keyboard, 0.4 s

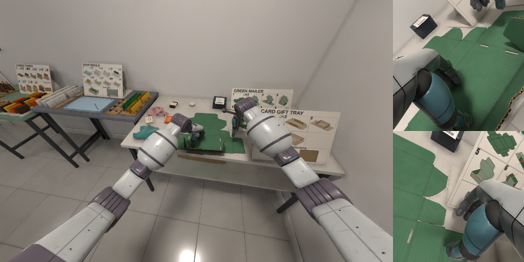R 252 576 651, -3 99 -11, 35 11 93, 62, tips 22 16 153, 30 99 155, 6 99 154. L 5 630 605, 1 100 0, -53 0 -85, 68, tips 22 -14 154, 30 -103 154, 6 -102 154. Base. Head 4 42. Camera 1432, 0 67 75, 100 0 0

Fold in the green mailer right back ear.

R> d1 f38
